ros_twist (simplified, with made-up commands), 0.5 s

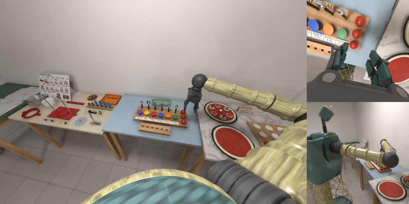R 512 -507 199, 0 0 -100, -57 -82 -1, 60. Base. Head -24 41. Camera 127 -35 740, 69 -31 -66, -41 -91 0

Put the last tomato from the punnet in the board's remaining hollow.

finished: true
